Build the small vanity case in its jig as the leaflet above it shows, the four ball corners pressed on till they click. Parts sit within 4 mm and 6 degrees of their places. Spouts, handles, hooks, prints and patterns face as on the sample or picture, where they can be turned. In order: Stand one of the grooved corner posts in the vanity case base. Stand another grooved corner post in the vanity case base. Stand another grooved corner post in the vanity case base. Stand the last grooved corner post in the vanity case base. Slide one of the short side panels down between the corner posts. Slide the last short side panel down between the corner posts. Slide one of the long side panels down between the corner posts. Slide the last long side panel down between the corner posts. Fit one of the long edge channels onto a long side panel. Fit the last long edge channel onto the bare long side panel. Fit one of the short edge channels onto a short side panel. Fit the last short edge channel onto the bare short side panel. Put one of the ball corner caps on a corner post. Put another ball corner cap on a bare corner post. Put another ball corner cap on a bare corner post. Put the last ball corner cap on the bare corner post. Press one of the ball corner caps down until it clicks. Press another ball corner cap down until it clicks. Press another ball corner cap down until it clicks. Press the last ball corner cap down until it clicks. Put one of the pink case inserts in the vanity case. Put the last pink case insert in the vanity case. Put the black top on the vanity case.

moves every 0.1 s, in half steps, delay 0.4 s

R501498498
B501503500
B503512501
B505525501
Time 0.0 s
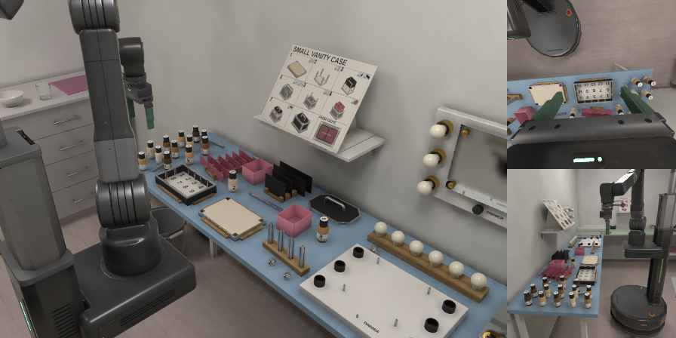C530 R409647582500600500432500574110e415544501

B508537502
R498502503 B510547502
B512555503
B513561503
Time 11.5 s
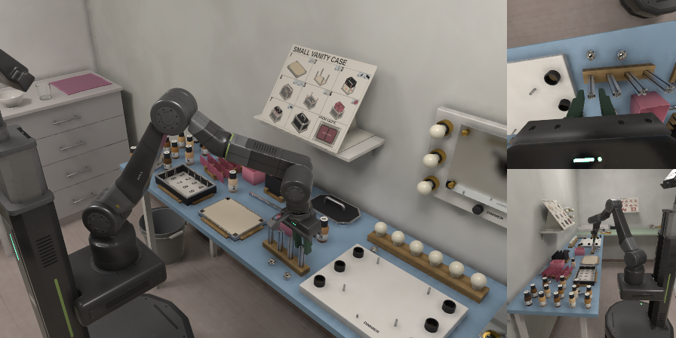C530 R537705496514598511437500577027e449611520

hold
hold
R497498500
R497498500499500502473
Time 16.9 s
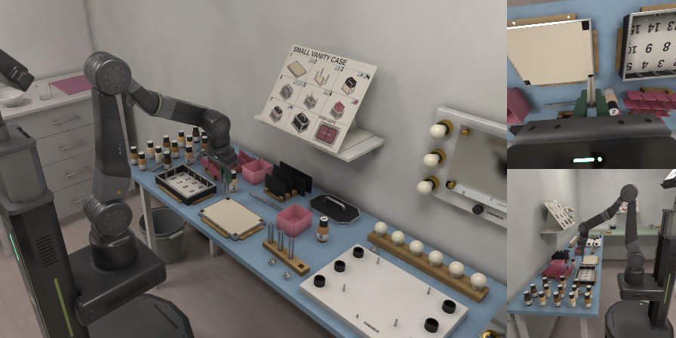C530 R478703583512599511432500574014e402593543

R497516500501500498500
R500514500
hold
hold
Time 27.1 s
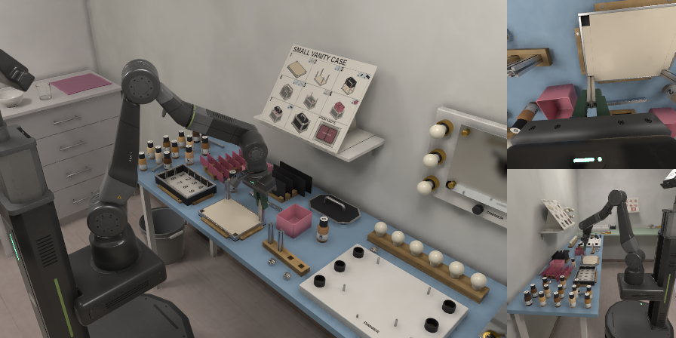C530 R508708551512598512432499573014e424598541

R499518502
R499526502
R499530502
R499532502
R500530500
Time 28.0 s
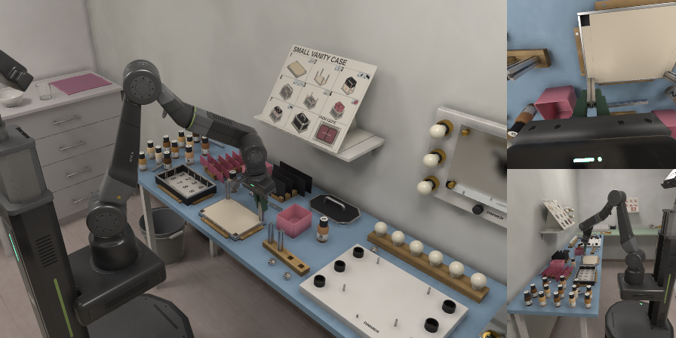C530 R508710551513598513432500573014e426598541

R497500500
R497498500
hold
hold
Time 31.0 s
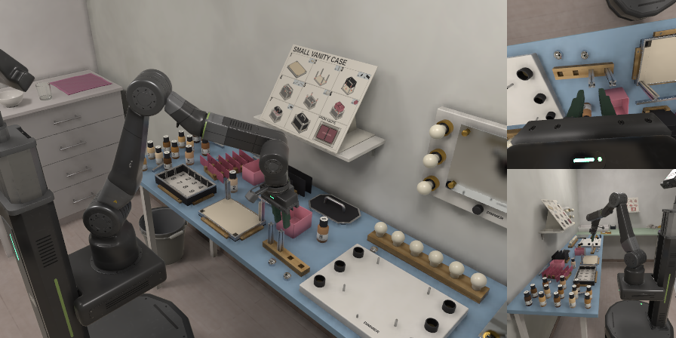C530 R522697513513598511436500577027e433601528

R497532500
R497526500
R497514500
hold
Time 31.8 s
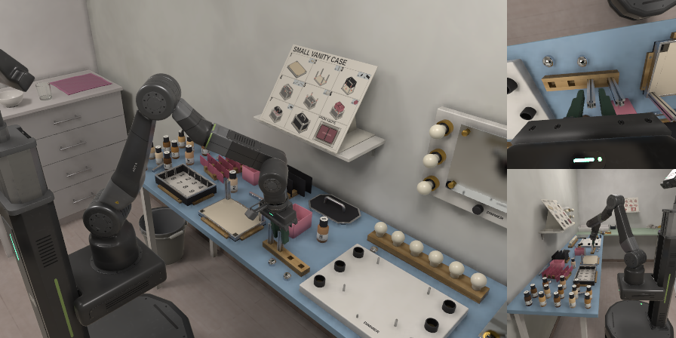C530 R522711513513598511436500577027e438604528

hold
hold
hold
hold
hold
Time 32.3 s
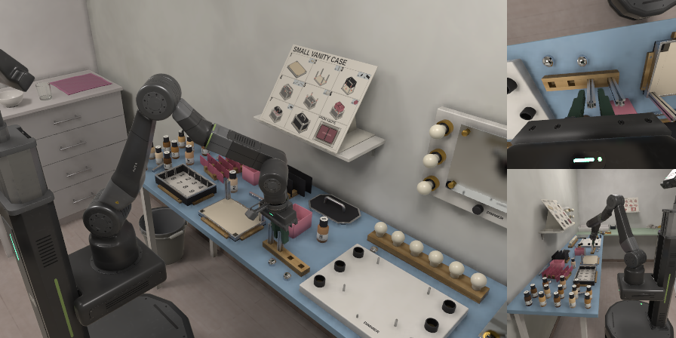C530 R522710513513598511436500577024e438604528

hold
R500480500
R500462500
R497450500
R497448500
R497438500
R495430504
R481420513
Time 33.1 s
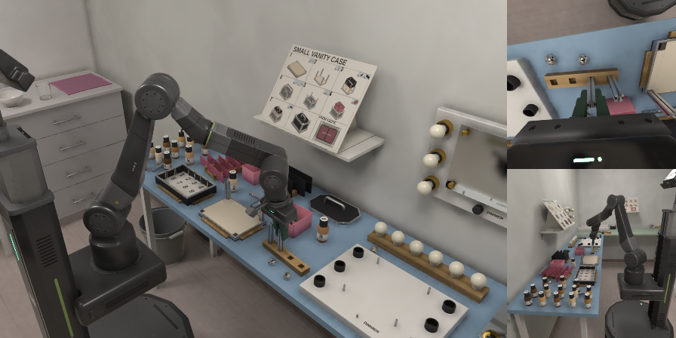C530 R522707513513598511436500577014e437603528

R465416526
R442434545
R426464558500498500500
R417486564
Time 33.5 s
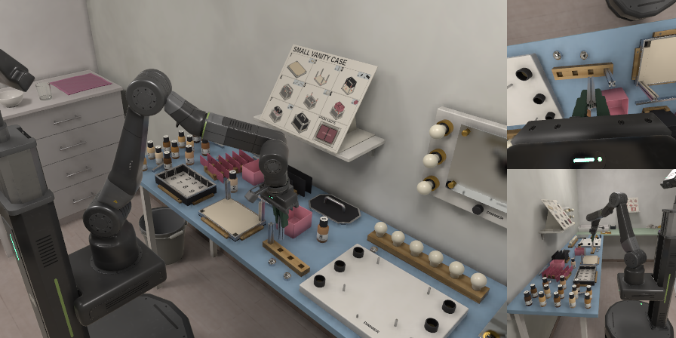C530 R522694513513598511436500577014e431600529

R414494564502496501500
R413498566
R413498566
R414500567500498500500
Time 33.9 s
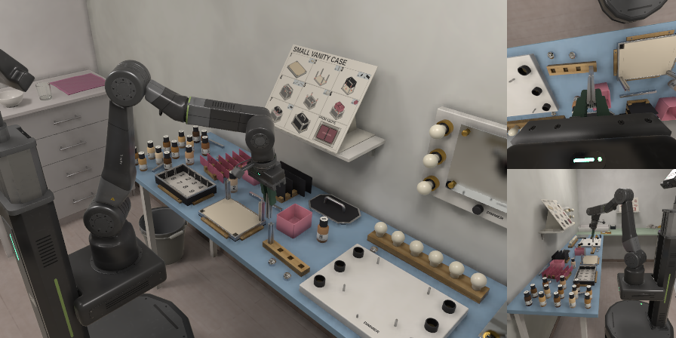C530 R511681522514598511436500577014e416595532

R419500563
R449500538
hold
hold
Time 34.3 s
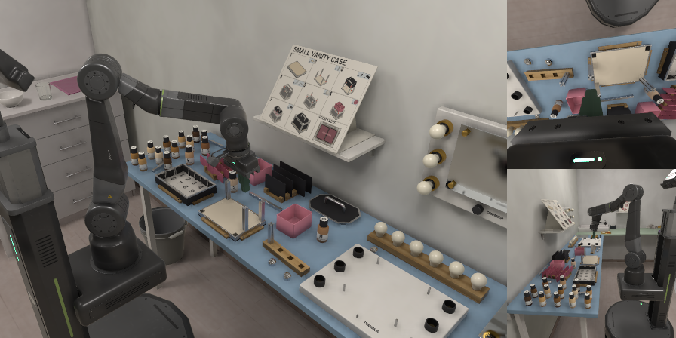C530 R493680536513598512435500576000e398592533

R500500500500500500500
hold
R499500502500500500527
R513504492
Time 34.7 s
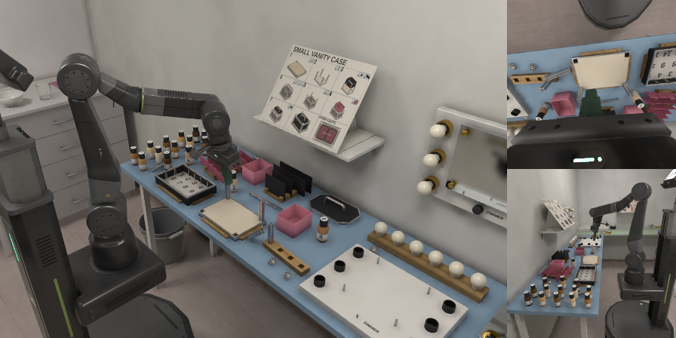C530 R482680544513598512434500575000e387591531

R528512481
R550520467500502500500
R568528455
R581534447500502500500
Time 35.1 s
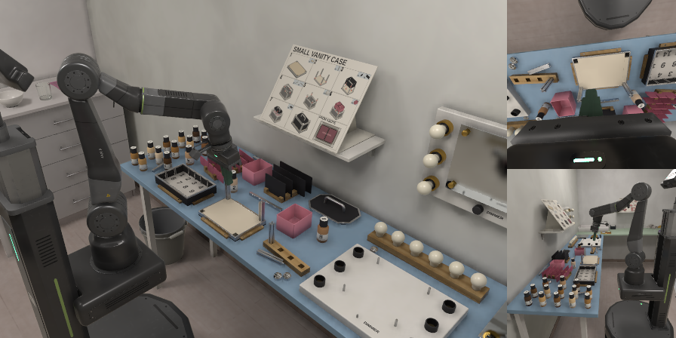C530 R482681544513598512434500575000e387591531

R586536443500504500500
R583536443
R578536447498502499500
R563530459
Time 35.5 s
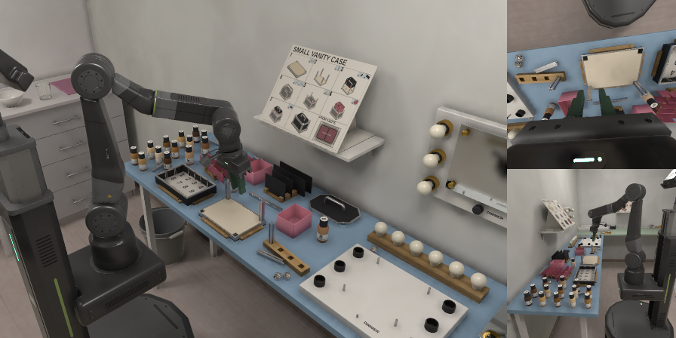C530 R492685538513598512435500576027e398592533

R541524473
R520512485
hold
hold
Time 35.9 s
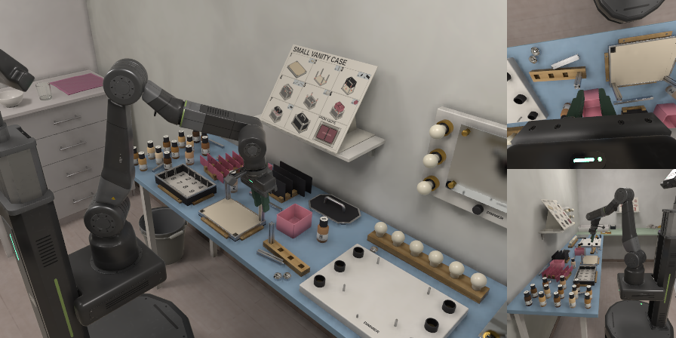C530 R510693526513598512436499577027e419596533

hold
R498514503
R497528505
R497534505
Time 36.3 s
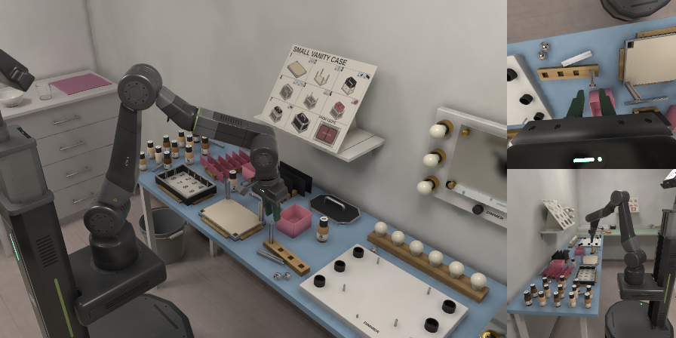C530 R516696522513599511436500577027e426598531

R498534503
R498536503
R499536502
R497532500
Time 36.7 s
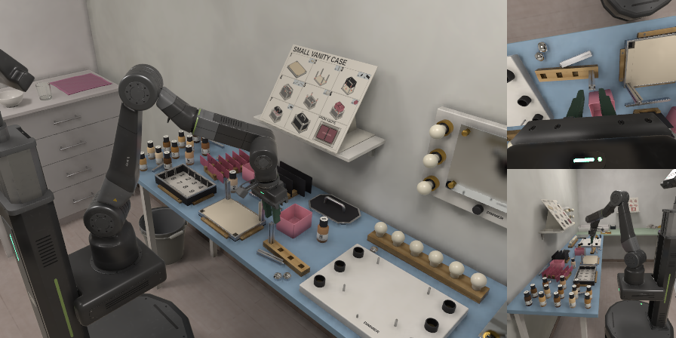C530 R516699522513598511436500577027e427598532

R497526500
R497512500
R497502500
hold
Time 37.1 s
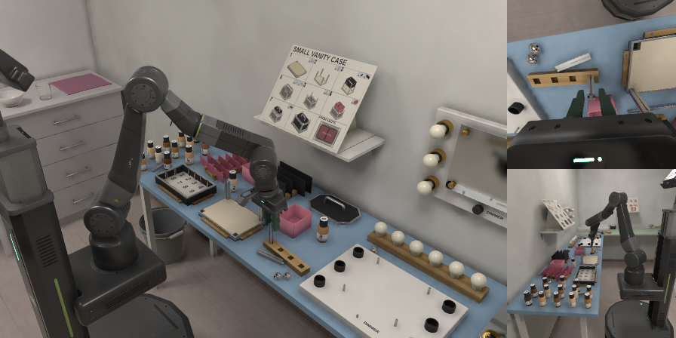C530 R516706523513598511436500577027e431600532

hold
R498498499500500500473
hold
hold
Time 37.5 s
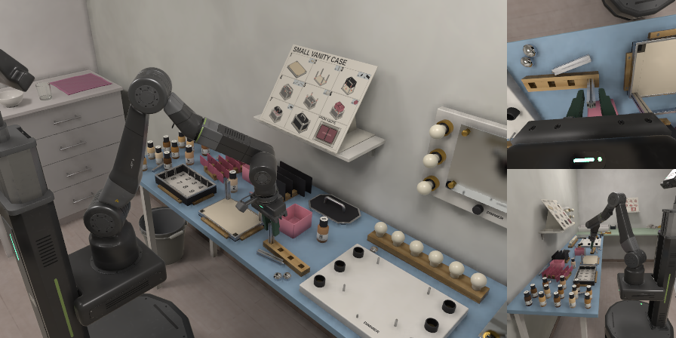C530 R515710522513598511436500577027e432601532

hold
hold
hold
hold
hold
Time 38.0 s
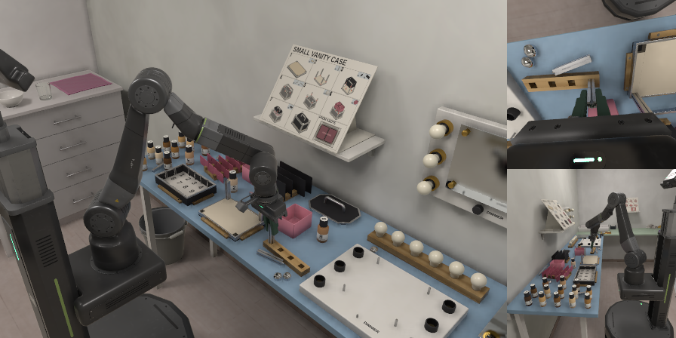C530 R515710522513598511436500577014e432601532

R499480502
R499462502
R499448502
R497444500
R494434501
R489424505
R470416511
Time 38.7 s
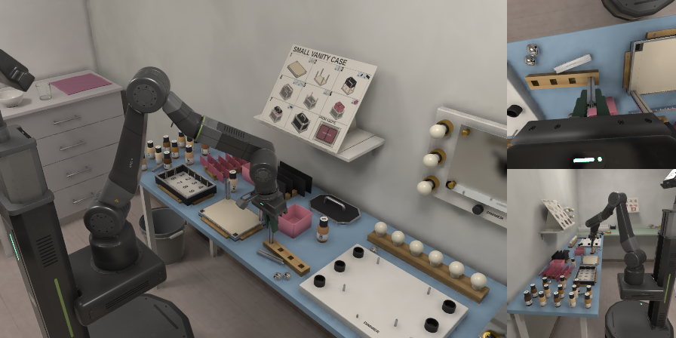C530 R516707522513598511436500577014e430600532

R447418517500498500500
R421442523500496500500
R405478529500494500500
R406520530500494500500
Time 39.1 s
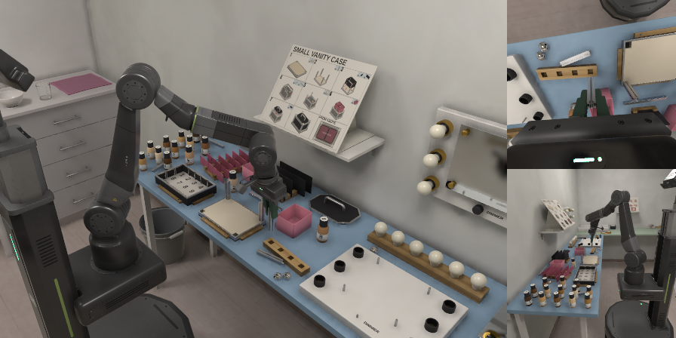C530 R515693523513598511436500577014e424597532

R420554527500494500500
R446578518
R469584510
R485572504
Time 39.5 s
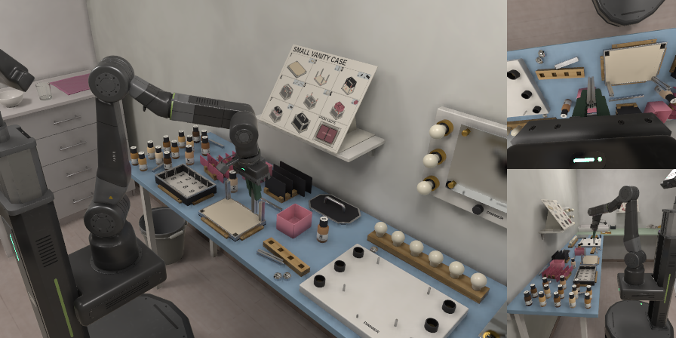C530 R500681527514598511434500575014e405592532

R493548503
R499524502
R500506500
hold
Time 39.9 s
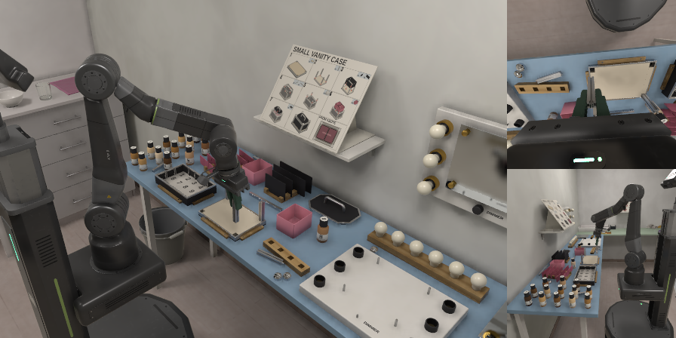C530 R487696531513598512432500574014e400592533

hold
R500510503
R500522503
R500524503500498503500
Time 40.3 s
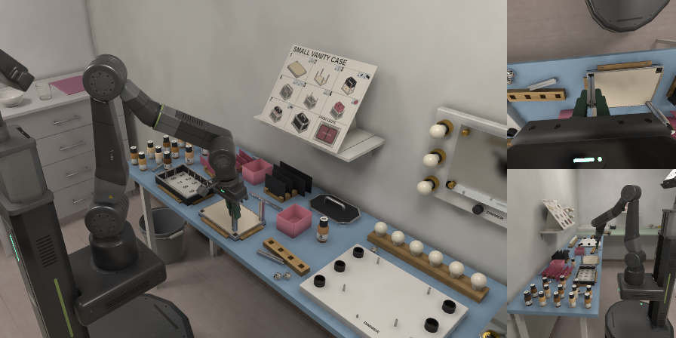C530 R487703532513598512432500574014e403592533

R500518503
R500514500500500500500
R498514499
hold
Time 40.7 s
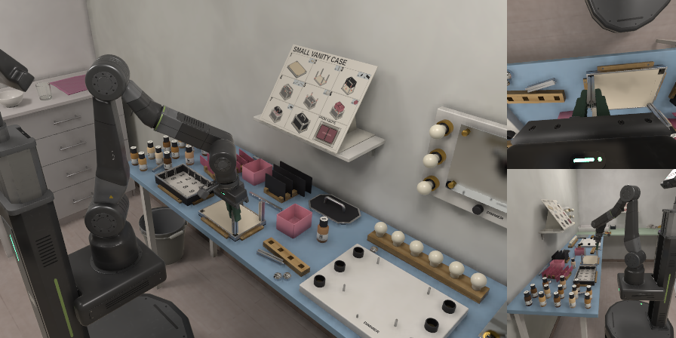C530 R487706532513598512432500574014e405592533

hold
hold
R499512502
R499520502
